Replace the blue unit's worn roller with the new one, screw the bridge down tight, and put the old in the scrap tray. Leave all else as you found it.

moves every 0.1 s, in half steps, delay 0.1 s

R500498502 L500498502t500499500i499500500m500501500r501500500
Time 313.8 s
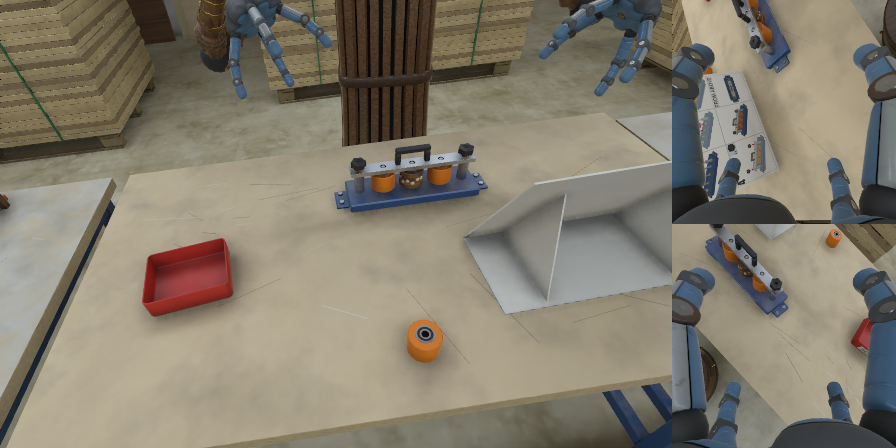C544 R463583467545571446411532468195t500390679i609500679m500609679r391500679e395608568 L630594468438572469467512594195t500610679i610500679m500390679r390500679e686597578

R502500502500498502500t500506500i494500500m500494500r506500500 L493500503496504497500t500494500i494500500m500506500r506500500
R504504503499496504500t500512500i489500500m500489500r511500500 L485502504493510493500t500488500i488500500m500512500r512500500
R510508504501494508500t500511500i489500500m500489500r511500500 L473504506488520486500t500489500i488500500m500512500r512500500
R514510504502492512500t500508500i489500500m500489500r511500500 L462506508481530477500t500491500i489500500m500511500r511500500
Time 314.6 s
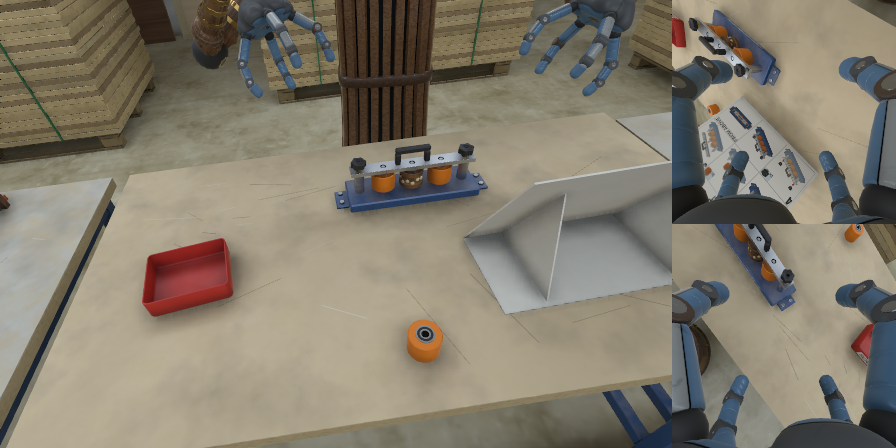C544 R469587468539579453411518457160t500408679i588500679m500588679r412500679e393602562 L617597470448581474512537592159t500592679i587500679m500413679r413500679e687595572

R536524504506476525500t500508500i489500500m500489500r511500500e486452445 L435512512475558466500t500492500i489500500m500511500r511500500
R536524504506474525500t500508500i489500500m500489500r511500500e472428447 L436512510479560466500t500492500i488500500m500512500r512500500
R534524505508474526500t500508500i489500500m500489500r511500500e475422443 L436512510481562469500t500491500i488500500m500512500r512500500
R533524507508474524500t500509500i489500500m500489500r511500500e494440438 L433512512482562471500t500491500i488500500m500512500r512500500
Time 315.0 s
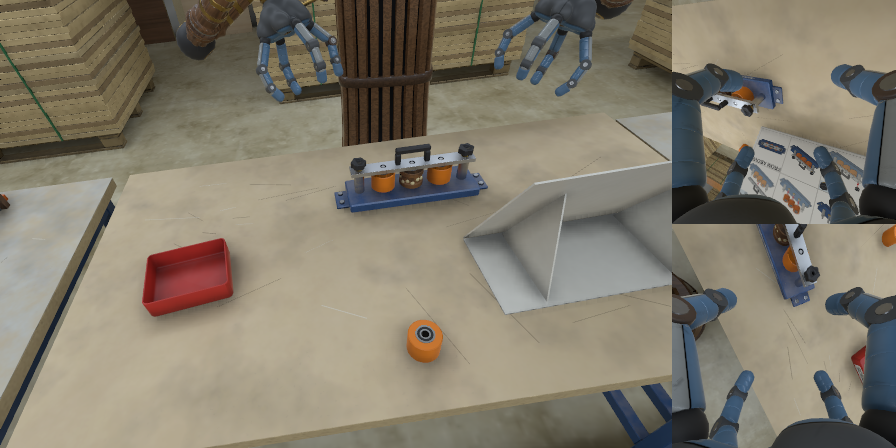C544 R476594469530589464419503442137t500418679i574500679m500574679r426500679e388590551 L603601472460589480561542567136t500582679i573500679m500427679r427500679e688588561

R536524506509474522500t500509500i488500500m500488500r512500500e498436437 L435512512484562471500t500491500i488500500m500512500r512500500
R536524504511472522500t500509500i488500500m500488500r512500500e496420435 L435514512486564471500t500491500i488500500m500512500r512500500
R536524504511472520500t500510500i488500500m500488500r512500500e513434433 L435512512488566474500t500490500i488500500m500512500r512500500
R536526506511472520500t500511500i487500500m500487500r513500500e526460435 L436512510492566474500t500488500i488500500m500512500r512500500
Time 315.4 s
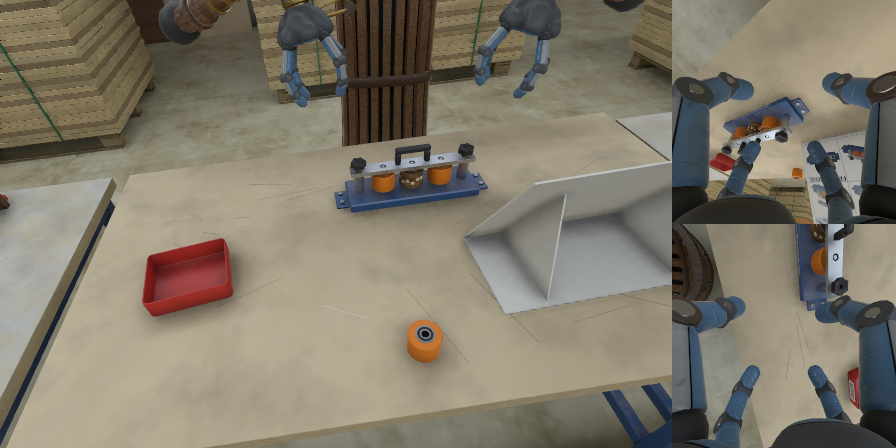C544 R484600470519595477433495426112t500429679i560500679m500560679r440500679e387574537 L588604475472595486593530522110t500571679i559500679m500441679r441500679e686578544

R536526506513472518500t500512500i487500500m500487500r513500500e527448433 L436514510494566475500t500488500i487500500m500513500r513500500
R536524506514470516500t500512500i487500500m500487500r513500500e525430435 L436514510496566477500t500488500i487500500m500513500r513500500
R532522503512472516500t500513500i487500500m500487500r513500500e532448440 L435512512497568479500t500487500i487500500m500513500r513500500
R530520503512476514500t500513499i493500499m500493499r507500499e539474447 L435512512499568480500t500487500i494500500m500506500r506500500
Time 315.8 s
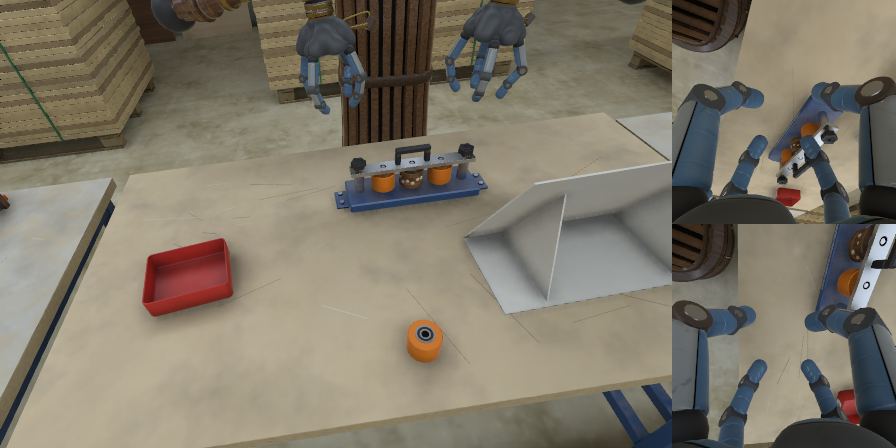C544 R492606471509599489452495412081t500444679i545500679m500545679r455500679e392561522 L574608477486599493595512470079t500555679i544500679m500456679r456500679e678567523

R525518506511480510500t500513499i493500499m500493499r507500499 L442512511501562482500t500487500i494500500m500506500r506500500e440438420
R519514505509484507500t500513500e528478466 L450510510503552484500t500487500e450426431
R515510504507488507500t500502499i495500498m500495498r505500498e519464471 L462506508504540488500t500496498i491500497m500509497r509500497e459454451
R512504504503490505500t500509496i482500493m500482493r518500493e514466478 L473502506503528494500t500490495i482500492m500518492r518500492e468482471
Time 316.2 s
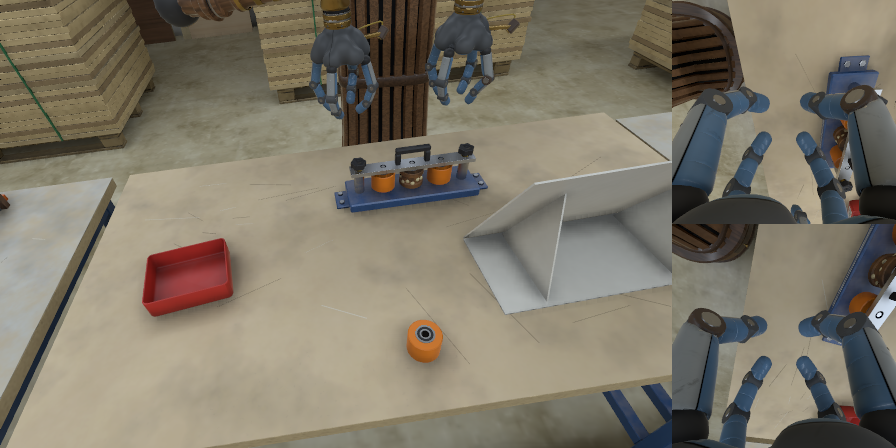C544 R497611471501600498466499406057t500461679i537500678m500537678r463500678e399556512 L562611479498600498573500432056t500539679i537500679m500463679r463500679e665554506

R508502503502494502500t500504500i499500501m500499501r501500501e506480489 L487502504502514498500t500497499i497500499m500503499r503500499
Rt500507498i495500498m500495498r505500498e505494495 L497500504500504500500t500492499i495500498m500505498r505500498
Rt500512496i487500494m500487494r513500494 Lt500491497i492500496m500508496r508500496
Rt500497502i504500502m500504502r496500502 L500498502t500503502i508500503m500492503r492500503
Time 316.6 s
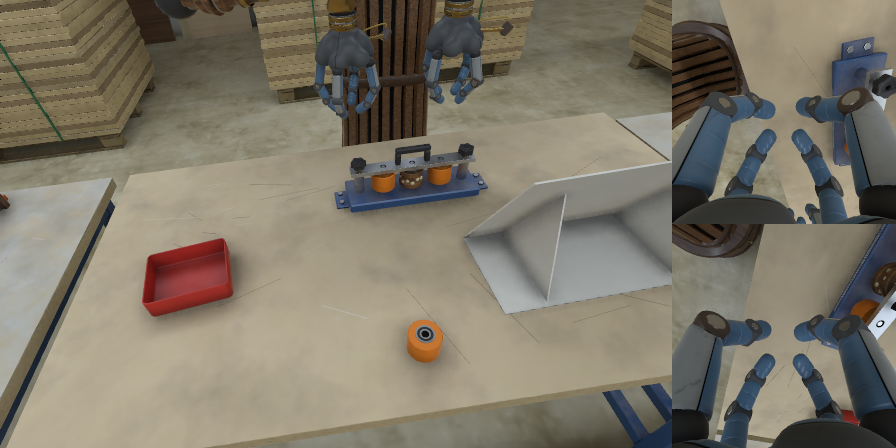C544 R498611472500600500470500405043t500467677i529500676m500529676r471500676e401550509 L560611479500600500566500425039t500532677i527500675m500473675r473500675e661551502

Rt500495503i510500504m500510504r490500504 L500498502500500500500t500506503
hold
Ri506500502m500506502r494500502
L501498504
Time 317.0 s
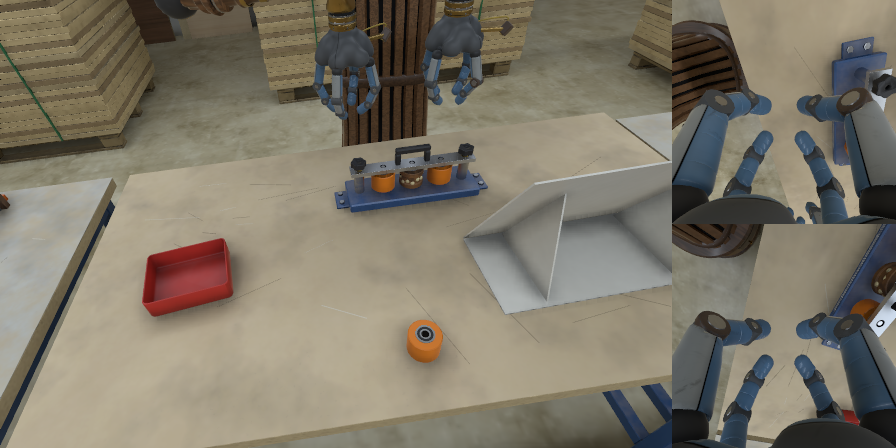C544 R498611472500600500470500405051t500464678i535500678m500535678r465500678e401551509 L560611479500600500566500425050t500535679i535500678m500465678r465500678e661551502

R501498504
hold
L500498502
R500498502
B501500500
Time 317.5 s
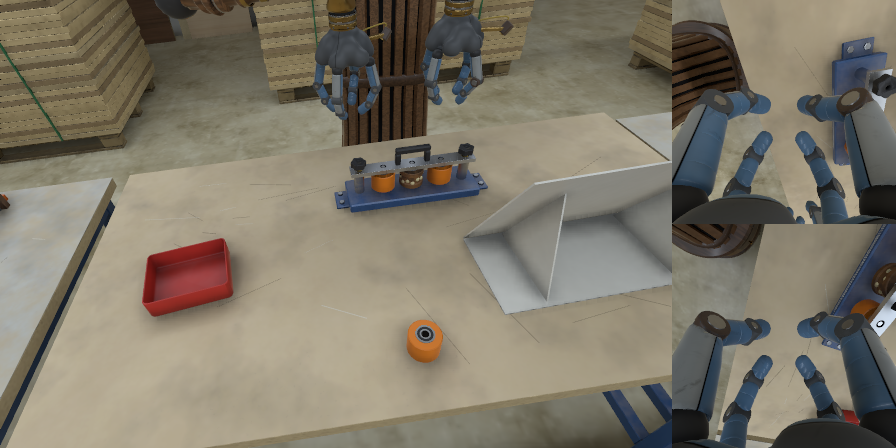C544 R498611472500600500470499405052t500464678i536500679m500536679r464500679e401551509 L560611479500600500566500425051t500535679i535500679m500465679r465500679e661551502

B505501500
B513502500
B522503500
B530504500
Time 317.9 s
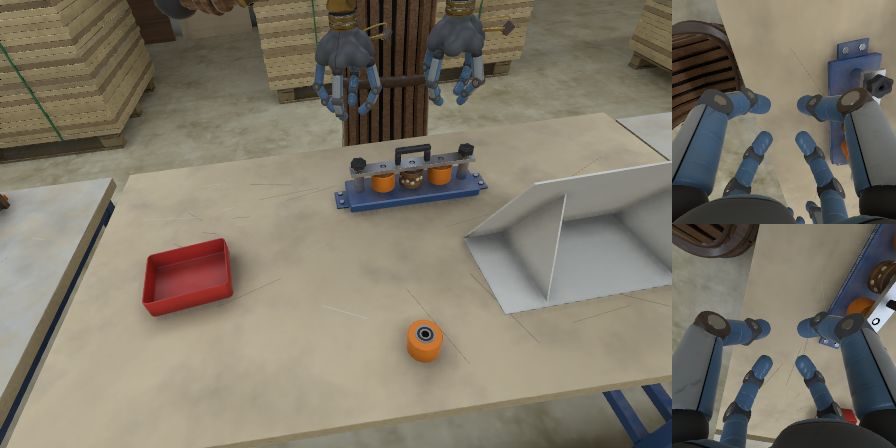C544 R498611469500600499469499405052t500464678i536500679m500536679r464500679e402551507 L560611476500600500566500425051t500535679i535500679m500464679r465500679e661551499

B536505500
B539505500
B539505500
B538505500
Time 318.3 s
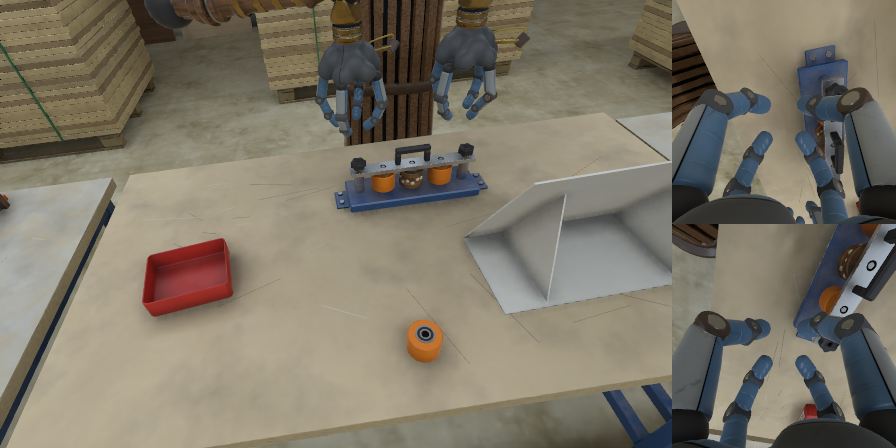C544 R500611451500600500469500405052t500464678i536500679m500536679r464500679e404551491 L562611458500600500566500425051t500535679i535500679m500464679r465500679e663551484

B535505500
B530504500
B523503500
B515502500
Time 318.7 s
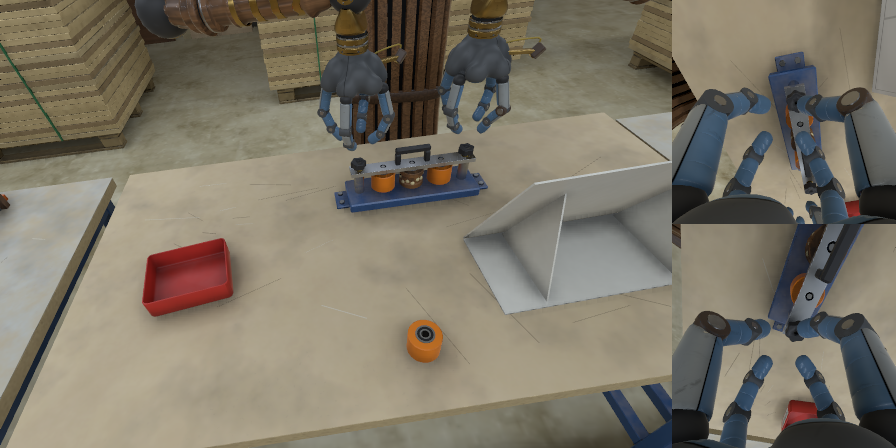C544 R502611437500600500469500405052t500464678i536500679m500536679r464500679e405551476 L564611444500600500566500425051t500535679i535500679m500464679r464500679e665551468

B507501500
hold
hold
hold
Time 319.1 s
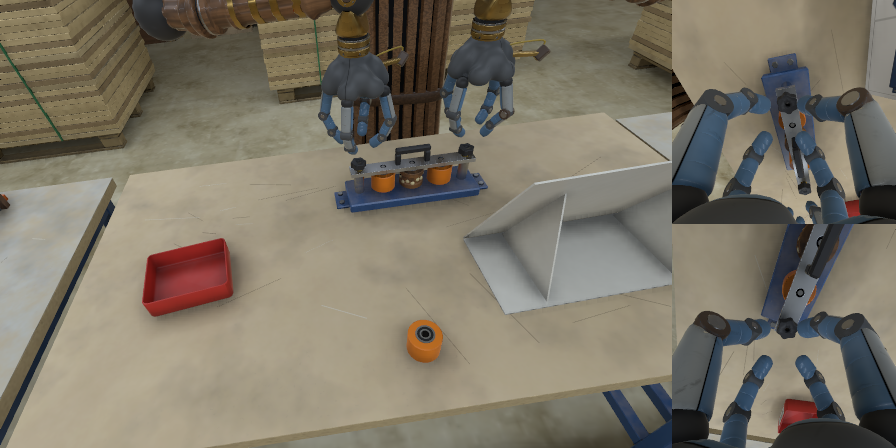C544 R502611434500600500470499405052t500464678i536500679m500536679r464500679e406550472 L565611442500600500566500425051t500535679i535500679m500464679r464500679e666551464

hold
hold
hold
hold
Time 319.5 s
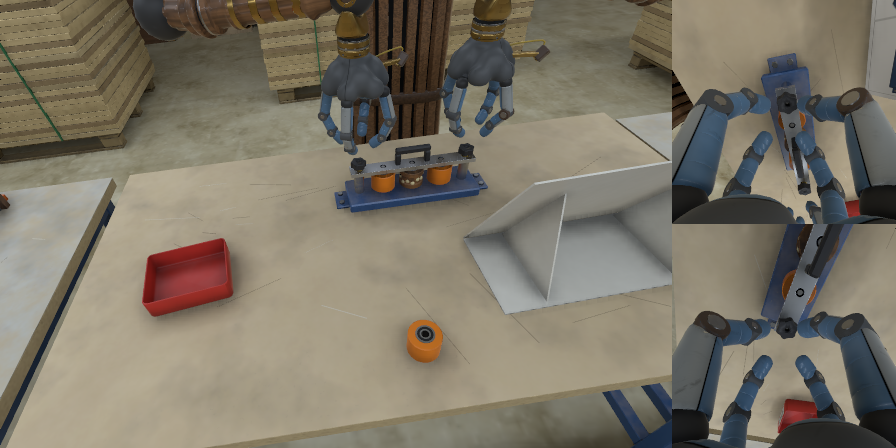C544 R502611434500600500469500405052t500464678i536500679m500536679r464500679e406551472 L565611441500600500566500425051t500535679i535500679m500464679r464500679e665551464

hold
R500514500 L500516502
R500534498 L500534498
R501548496 L501546496
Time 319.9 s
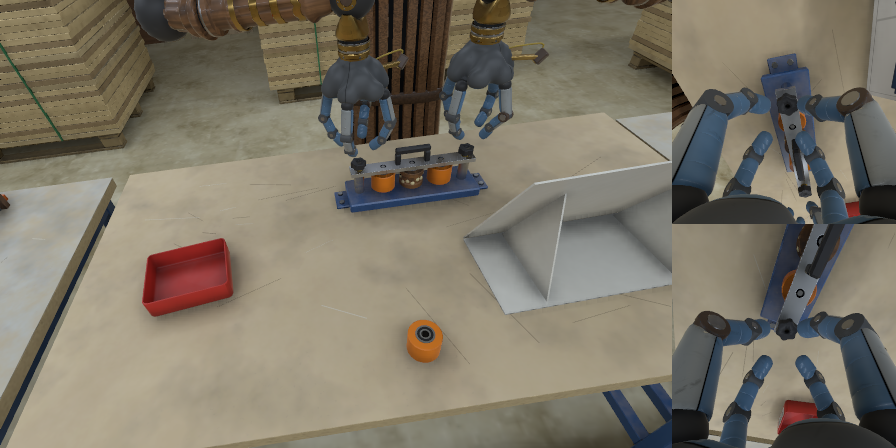C544 R502614434500600500469499405052t500464678i536500679m500536679r464500679e406551472 L564614441500600500566500425051t500535679i535500679m500464679r464500679e665552464

R503552496t500502500i497500500m500497500r503500500 L500552498t500497500i498500500m500502500r502500500
R502546500t500508500i492500500m500492500r508500500 L500548500t500492500i492500500m500508500r508500500
R499536504t500511500i488500500m500488500r512500500e501516504 L502538502t500488500i488500500m500512500r512500500
R499518504t500511500i488500500m500488500r512500500 L501518504t500488500i488500500m500512500r512500500
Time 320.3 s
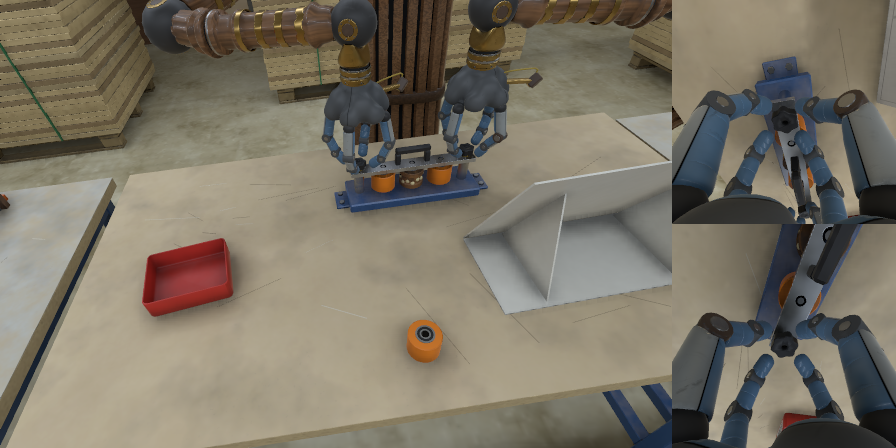C544 R503625433500600500470500405043t500469679i531500679m500531679r469500679e407558473 L564625440500600500566500425042t500530679i531500679m500468679r468500679e665558465

Rt500502499i496500498m500496498r504500498 L499504504t500497499i496500498m500504498r504500498
Rt500506495i487500492m500487492r512500492 Lt500491494i487500492m500513492r515500491
Rt500515490i475500483m500474483r525500483 Lt500482488i476500484m500525484r527500483
Rt500521487i467500478m500465477r533500478 Lt500480488i474500484m500527483r529500482
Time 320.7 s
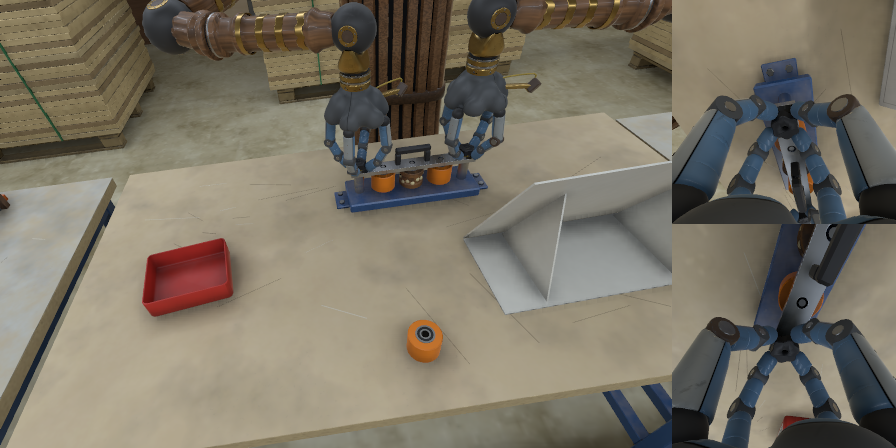C544 R502626433500600500470499405030t500476676i525500678m500526678r475500677e407559473 L565627440500600500566500425029t500525678i523500677m500476677r474500678e665560466

R501496504m500467479 Lt500479487i472500482m499529481r531500480
Rt500519489 Lt500478486i471500481m499531480r533500479
Lm498531480
hold
hold
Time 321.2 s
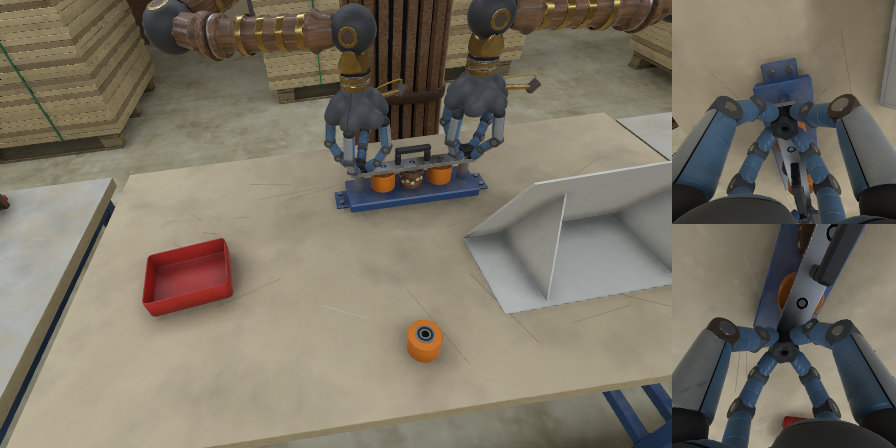C544 R502627433500600500470499405028t500477676i524500677m500525677r476500677e406559473 L565627440500600500566500425028t500524677i522500676m501476677r475500677e665560466

R501494504500486500500 L499494504500488500500
R502494502500468500500 L499494504500472500500
R500494502500442500500 L499494504500450500500e498514502
R500494502500418500500 L499494504500430500500
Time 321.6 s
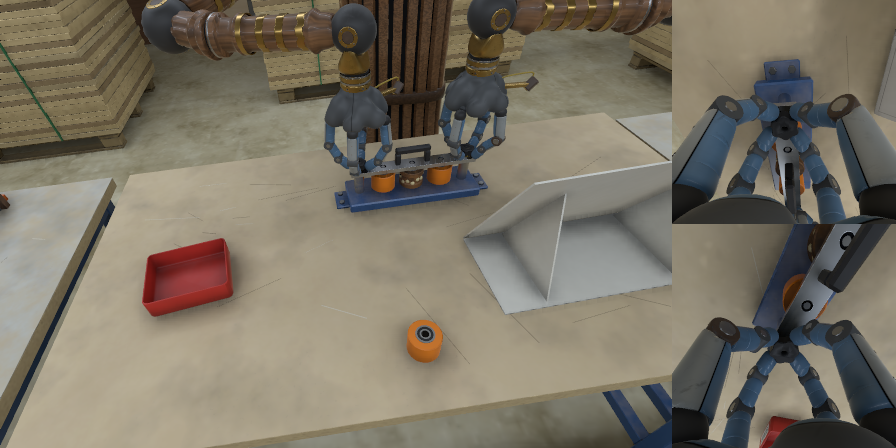C544 R502627433500600500487500401027t500477676i523501677m498524677r476499677e406558473 L564627440500600500577500436027t500524677i523501676m501476677r475499677e665561466

R500494502500408500500e499470492 L500494502500420500500
R500494502500408500500i470499480m503468479r532503479 L500494502500420500500i471499482m497530481r532502480
R500494502500408500500e501472492 L500494502500420500500e491526505
R500494502500408500500 L500494502500420500500
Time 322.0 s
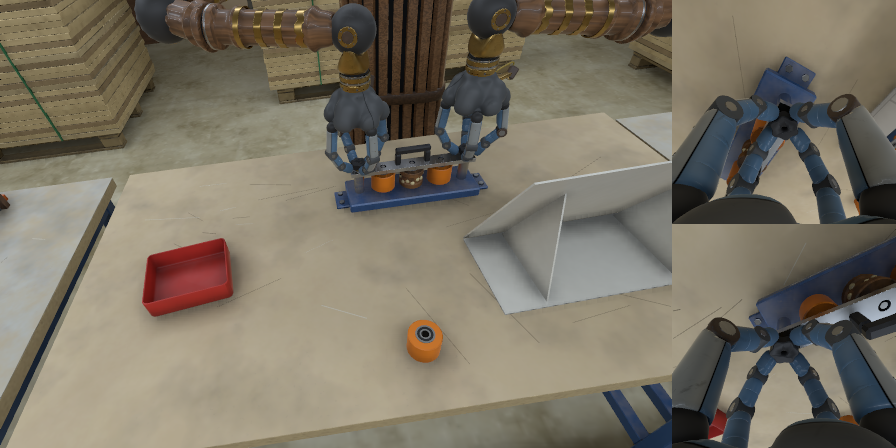C544 R502627433500600500554500416027t500477676i523500677m498524677r476499677e406552472 L564627440500600500600500491027t500523677i523501676m501476677r475499677e664567468

R500494502500408500500e503476492 L500494502500420500500
R500494502500408500500 L500494502500420500500
R502494502500408500500e503474492 L500494502498420500500m496531481r532503480
R502494502500408500500 L500494502498422500500
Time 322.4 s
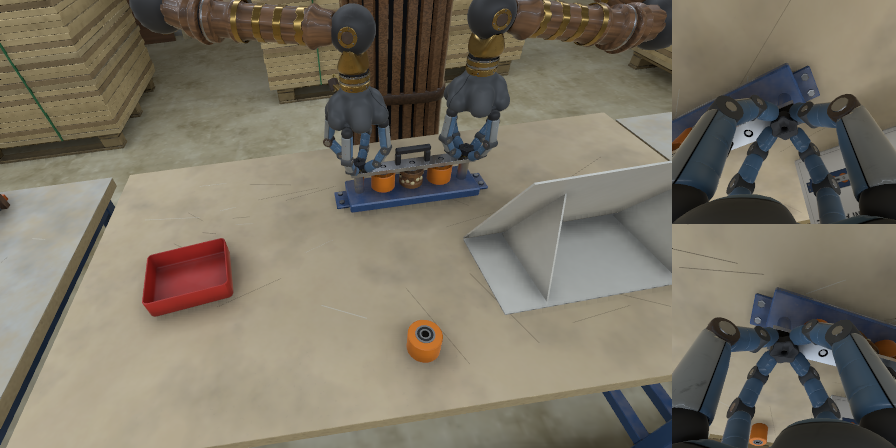C544 R502627433500600500596500473027t500477676i523500677m499524677r476499677e406547471 L564627440500600500586500551027t500523677i523501677m501476677r476499677e662574470

R502494502500408500500 L502494502500422500500e489528508
R502494502500408500500 L502494502500420500500
R501494504500408500500e503478494 L502494502500420500500
R501494504500410500500 L501494504500422500500
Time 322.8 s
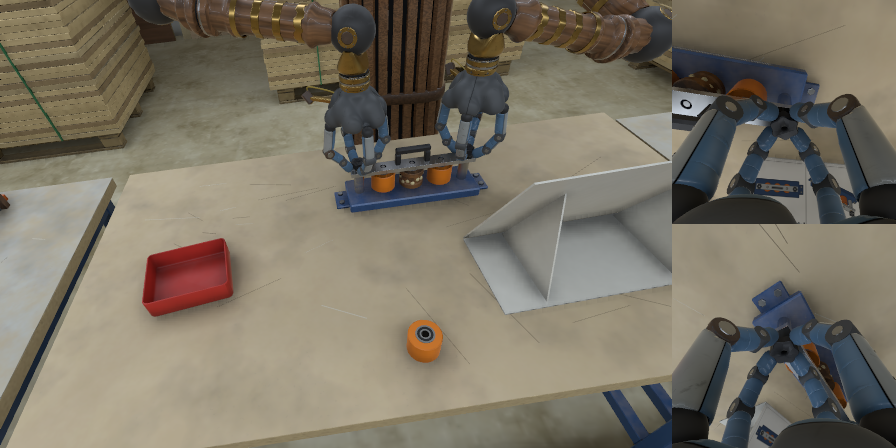C544 R502627432500600500590500543027t500477676i523500677m499524677r476499677e406542470 L564627440500600500540500592027t500523677i523500677m501476677r475499677e660582472

R501494504500410500500i469499480m503468479r532504479 L501494504500422500500e483530507
R501494504500408500500 L501494504500420500500
R501494504500408500500e505484495 L501496504500420500500m495531480r532504479
R501494504500408500500 L501494504500422500500
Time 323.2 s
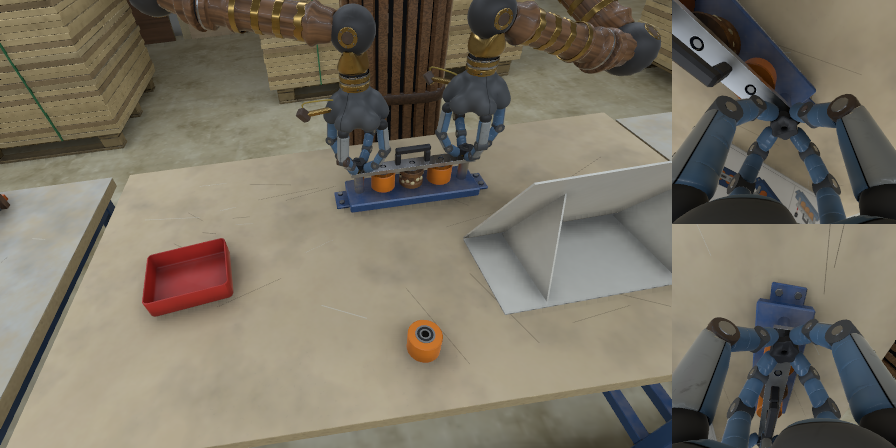C544 R502627432500600500540500592028t500477676i523500677m499524677r476499677e406538469 L564627440499600500479500598027t500523677i523500677m501476677r476499677e656590475

R501494504500408500500e505482495 L501494504500422498500e483520503
R499494504500408500500 L501494504500420498500e492504497
R499494504500408500500 L501494504500420500500e499498496
R499494504500408500500 L501494504500422500500e501496496
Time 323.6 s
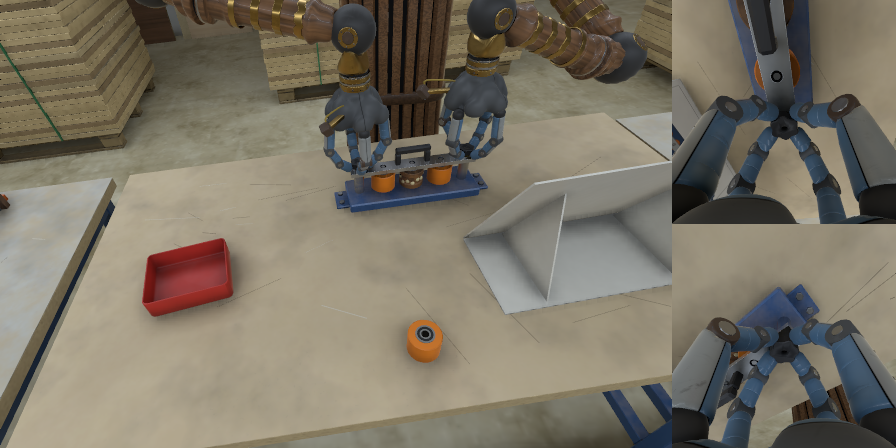C544 R502626432500600500469500595028t500477676i523500677m500524677r476500677e407534469 L564626440500600500426500567027t500523677i523500677m500476677r476500677e653595477

R499494504498410500500t500515492i476499486m502475486r525503486 L501494506500424500500t500483490i478499487m497524486r525503485e501492494
R499494504498426500500t500505498i491500496m501491496r509501496 L501494506500436500500t500494497i492500496m499508496r509501496e510478489
R499494504500444500500t500499500i501500500m500501500r499500500 L501494506500452500500t500501500i501500500m500499500r499500500e517464484
R499496504500470500500 L499496506500474500500t500501500r499500500
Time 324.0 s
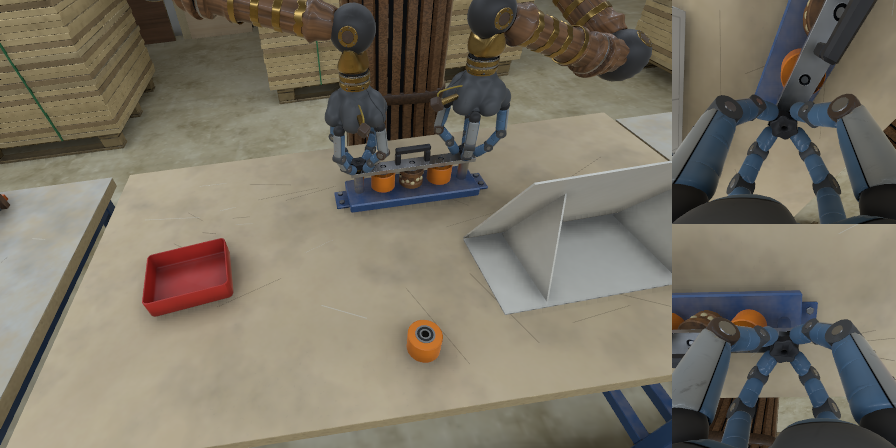C544 R502626432500600500419500559029t500476677i524500678m500525678r476499677e407531468 L564626440500600500402500520029t500525678i524501677m501476677r475500678e654594477

R499496504500492500500t500499499i501500499m500502499r499501499 L499496504t500501500i501499500m499499500r498500500e505488495
Rt500498499i501500499m500502499r498501499 Lt500502499i501499499m499498499r498500499
R500498502t500495500i505500500m500506500r494500500 Lt500506500i505499500m499494500r494500500
Rt500492501i508500500m500506501r493500501 Lt500507501i507500501m499492501r493500501
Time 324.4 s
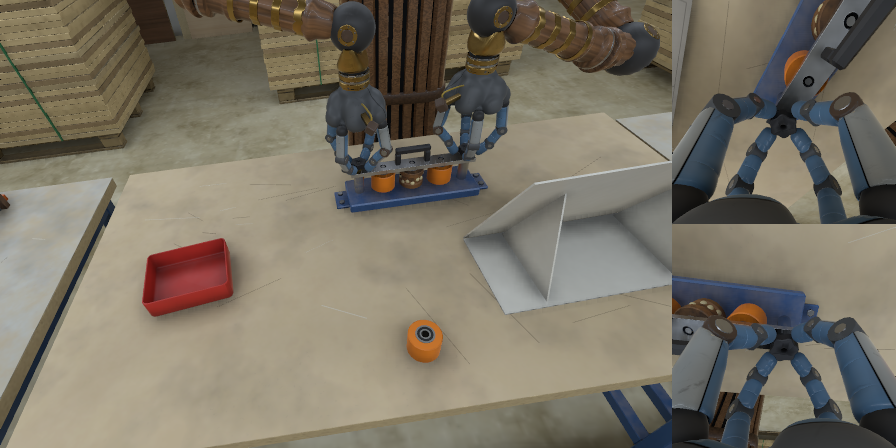C544 R502626433500600500415500552035t500473676i527499677m499527677r473500677e407530468 L564626440500600500401500513034t500527677i527500677m501473677r473499677e656590475

R500498502500502500500t500494502i507500501m500506502r494500502 L502500502500502500500t500506501i507500501
R502498502500518500500 L500500502500520500500r496500501e517464484
R502500502500540500500t500499501r498500501 L500498502500540500500e533420469
R500500502500554500500 L502496500500554500500t500501501e531412469
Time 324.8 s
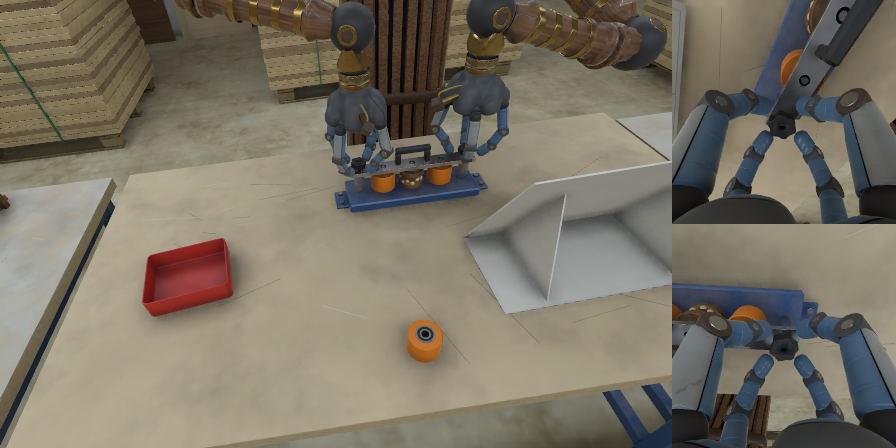C544 R502626433500600500421500561048t500466678i534499678m499534679r467500678e407531468 L564626440500600500403500524048t500534678i534500678m500466678r466499678e657587474

R500498500500562500500r499500500 L502498502500562502500
R502496502500566500500r499500500 L502498502500566502500e515464492
R502498502500576502500 L502498502502578500500
R500498502500586502500e502510498 L502498502500588500500e506464489
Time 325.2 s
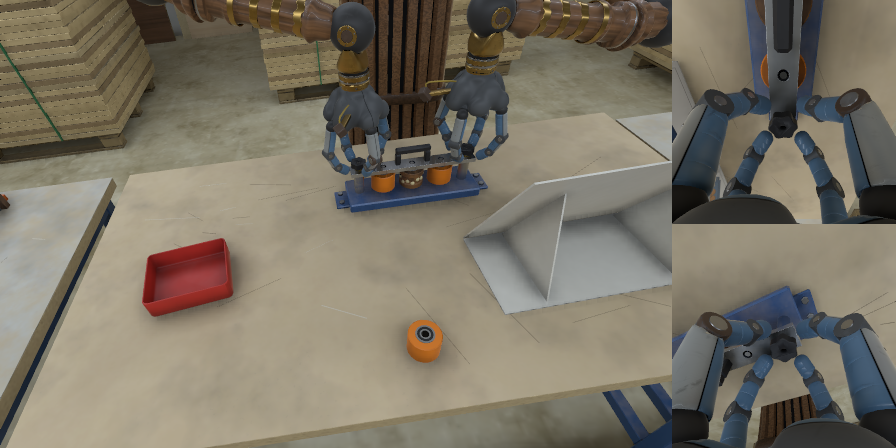C544 R502626433500600500460500592048t500466679i534499678m499534679r466500679e407533469 L564626440500600500426500567049t500535679i535500678m500466678r466499678e663573470

R500500502500590500500 L500498502500592502500i500500501
R502498502500592500500e500516500 L500498502500594500500e506462489
R502498502500594500500 L500498502500594500500
R500498502500592500500e504516499 L500496502502594500500
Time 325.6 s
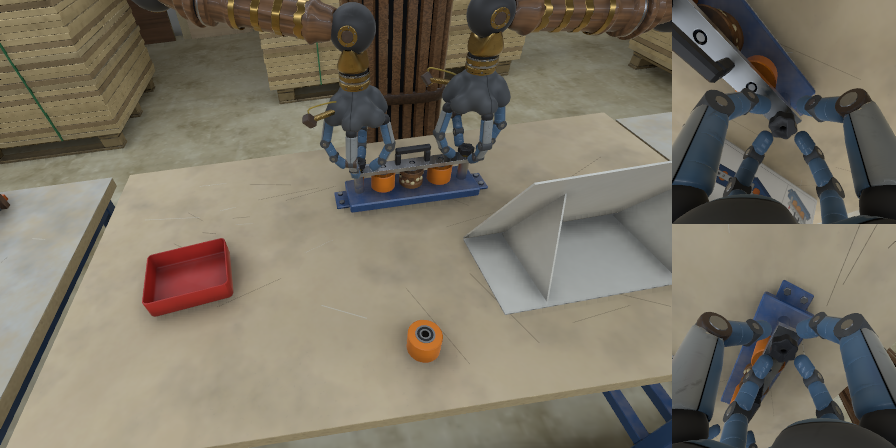C544 R502626432500600500529500596049t500466679i534499678m499534679r466500679e406536469 L564626440500600499489501599049t500535679i535500679m500466678r466499678e664565467

R500500502500592500500 L502498502502594500500
R502498502500592500500 L502498500500592500500e503470492
R502498502500592500500 L500498502500592500500
R500498502500592502500e502516500 L500498502500594500500e503470492
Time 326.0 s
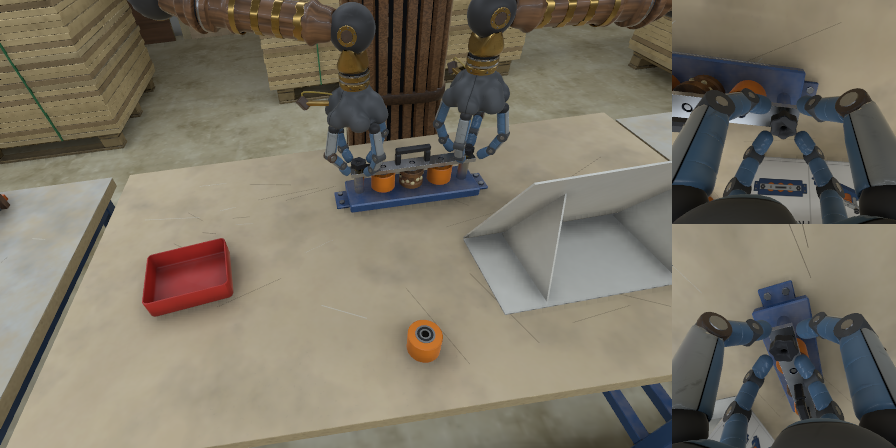C544 R502626432500600500585500552049t500466679i534499678m499534679r466500679e406540470 L564626440500600500558500581049t500535679i535500679m500466678r466499678e665558465

R499500504500594500500 L500500502500594500500
R502498502500594500500e502520500 L502498502500594500500e501472494
R500498502500592500500 L500498502500594500500
R500500502500592500500 L502498502500594500500e501472494
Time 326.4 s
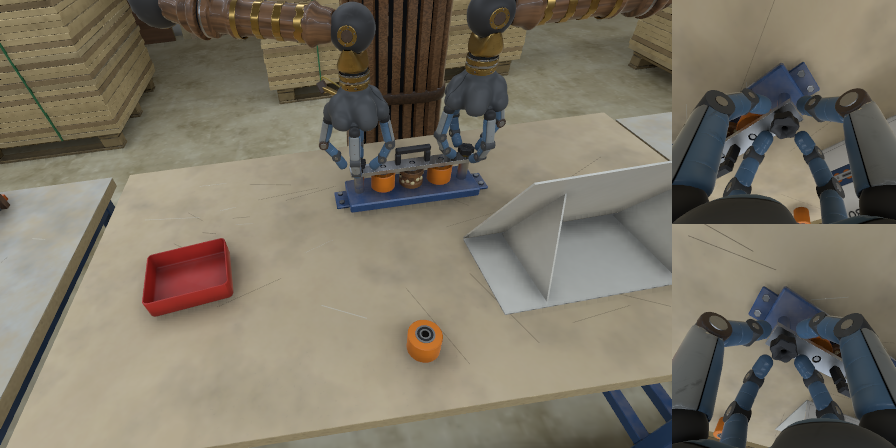C544 R502626433500600500598500482049t500466679i534499678m499534679r466500679e406544471 L564626440500600500598500520049t500535679i535500679m500466678r466500678e665551464

R500500502500592500500e504522501 L500498502500592502500
R502498502500592500500 L500498502500592500500
R502498502500592500500 L499498504500594500500e495476493
R500498502500592500500 L500498502500594500500
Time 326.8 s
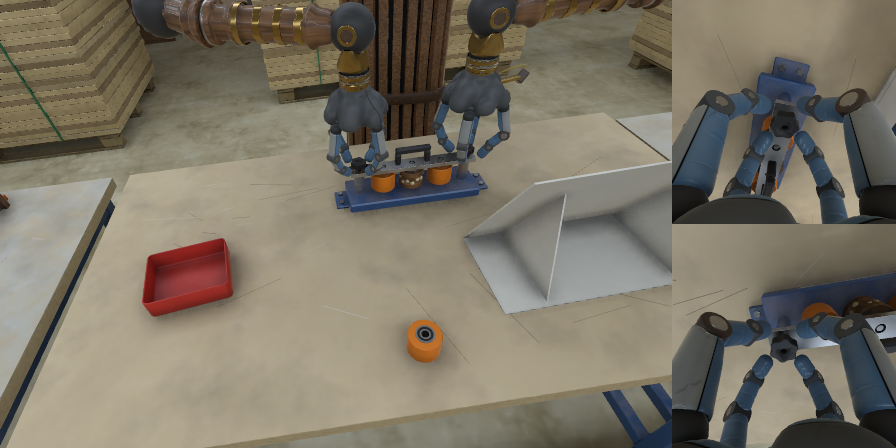C544 R502626433500600500561500421049t500466679i534499678m499534679r466500679e406549472 L564626440500600500586500450049t500535679i535500679m500466678r466499678e665545463

R500498502500592500500t500502500i499501501m501497500r502500500e504522503 L500498502500594500500t500496500i496500500m500502501r502501501
R500500502500592500500t500508500i493501501m501492500r508500500 L502498502500594500500t500491500i491500500m500508501r507501501
R502500502500590500500t500511500i489500500m500490500r511500500 L502498502500590500500t500494499i495500499m500505500r505500500e497480495
R501498504500568500500t500505498i492500497m500492497r508500497 L502500502500568500500t500493497i489500496m500511496r511500496
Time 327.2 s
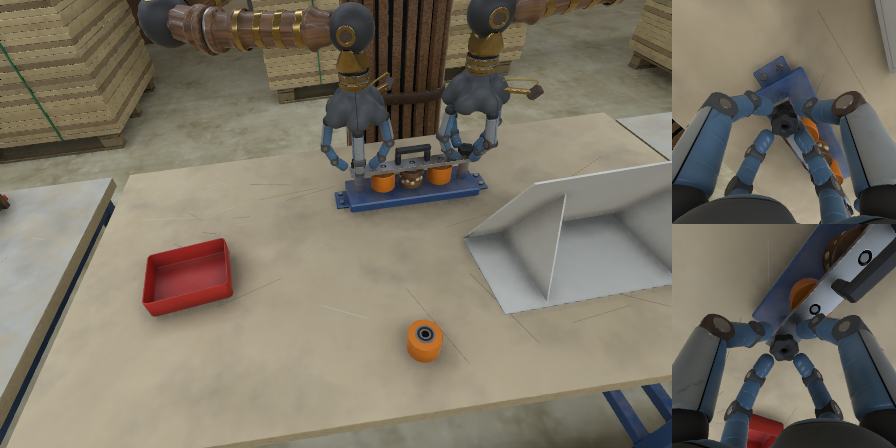C544 R502626433501600500494500400039t500471679i531500679m500530679r470500679e406555473 L564626440500600500530500405040t500529679i530500680m500469680r469500680e665540462

R502498502500540500500t500501500i498500500m500498500r501500500 L502498502500540500500t500485492i477500488m500522488r522500488
R500498502500508502500t500502499i497500499m500497498r502500499 L500498502500508502500t500477488i468500481m500531481r531500481
R500498502500478502500t500510497i486500495m500486494r513500495e501484494 L500496502500478502500t500476486i467500479m500531480r532500480
R501498504500448500500t500517492i476500487m500476487r524500488 L499496504500446500500m500530481
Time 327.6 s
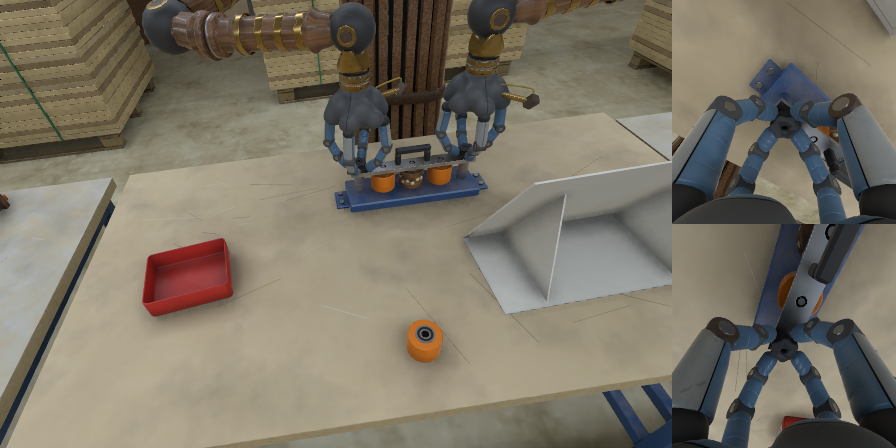C544 R502626432500600500472500404032t500474678i526500678m500526678r474500678e406559473 L564626440500600500509500400028t500524677i523499677m500477676r476500676e665538461

R499498504500422500500r523500488 L499496504500420500500t500478487i469501480e496512499
R500498502498412500500m500477487 L500496502500408500500m501529482r530500482
R500496502500410500500t500515491i478499487m500476487r522500487e501472492 L500496502500406500500i470501481
R500498502500410500500t500515492i478500488m500477488r521500488 L500496502500408500500
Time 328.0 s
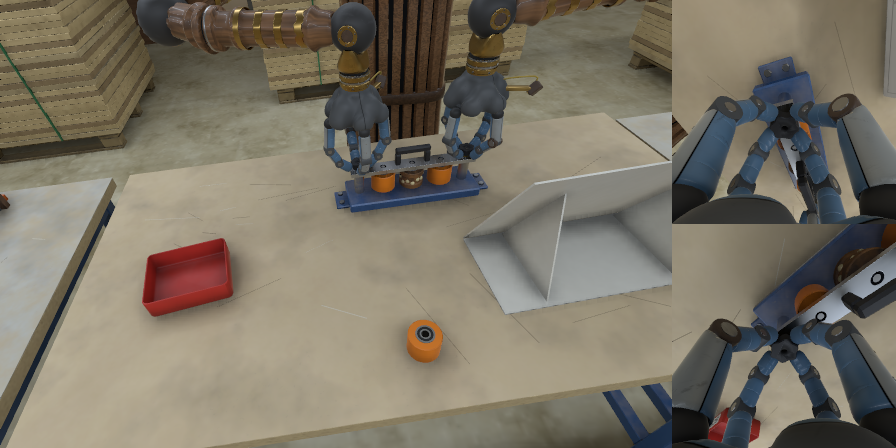C544 R502626433500600500531500405028t500476678i524500678m501524678r476500678e406554472 L564626440500600500565500424027t500524677i523499677m500477676r476500677e665541462

R500498502500410500500i479500489m500479489r520500489e499472494 L500496502500408500500
R499496504500410500500t500514493i480500489 L500496502500408500500t500479488i470502481m500528482r529500482
R500498502500410500500t500513493m499480489r519499490 L500496502500408500500e496520501
R502498502500410500500i481500489 L500496502500408500500
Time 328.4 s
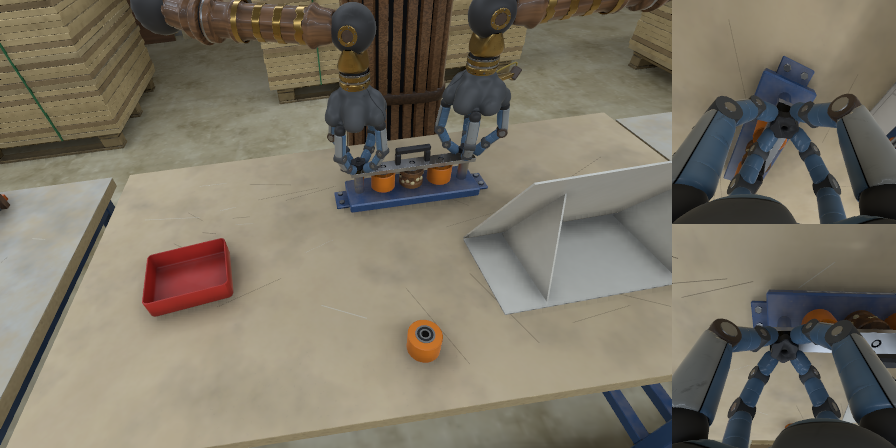C544 R502626432500600500585500448028t500476678i524500678m501524678r476500678e406548471 L564626440500600500599500486027t500524677i523499677m500477676r476500677e666547463

R499498504500412500500r518499490e505478493 L500496502500408500500
R500498502500412500500i482500490 L502496502500408500500t500480488i471501482m500527483r528500483
R500498502500410500500m500481490 L501496504500408500500
R500496502500410500500e505482495 L501496504500408500500e495524503
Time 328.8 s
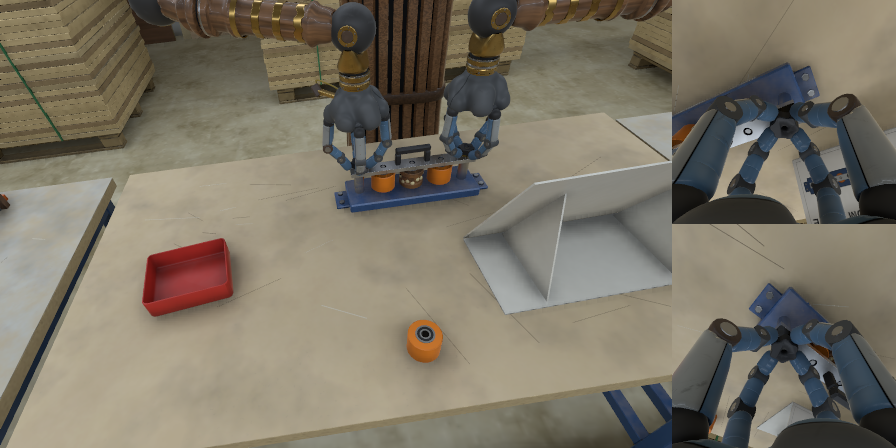C544 R502626432500600500599500515028t500476678i524500678m500524678r476500678e406543470 L564626440500600500584500555027t500524677i523499677m500477676r476500677e666553464

R499498504500410500500 L501496504500408500500
R499498504500410500500e505484495 L501496504500410500500
R500496502500410500500 L501496504500410500500
R500498502500410500500e505484495 L501496504500408500500e493528505
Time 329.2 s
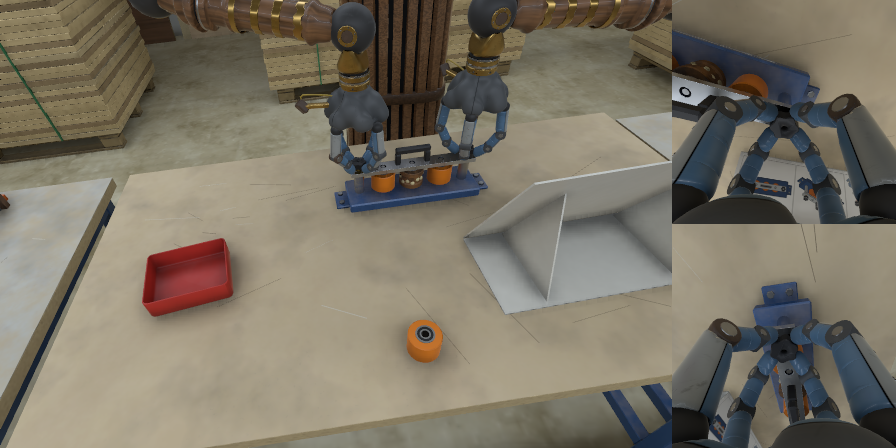C544 R502626432500600500566500575028t500476678i524501678m500524678r476500678e406539470 L564626440500600500527500596027t500524677i523499677m500477676r476500677e665559466

R499498504498410500500 L501496504500406500500
R499498504498410500500i482499490m501480489r519500490 L501496504500406500500
R500498502500408500500e507484493 L501496504500404500500e491532507
R500496502500406502500 L499496504500404500500
